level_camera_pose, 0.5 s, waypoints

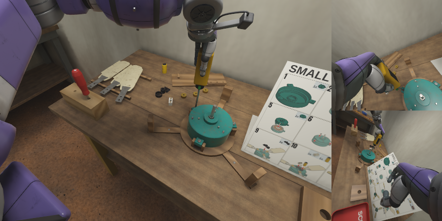R 478 171 55, 0 100 0, -34 0 94, 16, tips 17 25 106, 17 69 108, 6 44 74, -10 40 66. L 116 262 424, 4 100 -3, -29 -2 -96, 36, tips 15 -20 125, 21 -71 126, 4 -71 126, -12 -67 122. Base. Head 32 47. Camera 492, 0 73 68, 100 0 0
R619543264500600500466500594016t500500500i500500500m500500500r500500500 L529566356504600497471498404036t500500500i500500500m500500500r500500500 B500500500 E500500

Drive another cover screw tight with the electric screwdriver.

L529565356504600501550499413021t501473493i499516496m501509497r500502500
